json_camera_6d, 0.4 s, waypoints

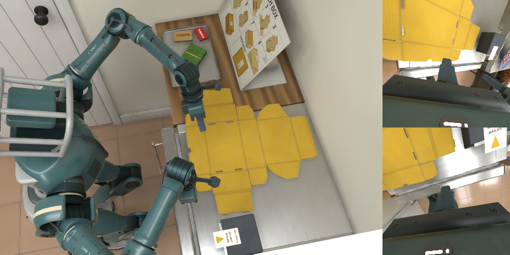R 0 198 1139, 13 41 90, 9 90 -42, 0. L 37 -1 1234, 24 77 59, 7 59 -80, 0. Base. Camera 1262, -3 -45 -89
{"right": {"position": [0.000, 0.198, 1.139], "rotation": [0.987, -0.140, -0.084, 0.092, 0.902, -0.421], "gripper": 0.000}, "left": {"position": [0.037, -0.001, 1.234], "rotation": [0.968, -0.237, -0.089, 0.072, 0.594, -0.801], "gripper": 0.000}, "base": [0.000, 0.000, 0.000]}

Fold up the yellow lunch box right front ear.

{"right": {"position": [0.000, 0.198, 1.139], "rotation": [0.987, -0.140, -0.085, 0.092, 0.902, -0.421], "gripper": 0.000}, "left": {"position": [0.037, -0.001, 1.234], "rotation": [0.967, -0.237, -0.089, 0.072, 0.595, -0.800], "gripper": 0.000}, "base": [0.025, 0.022, 0.030]}
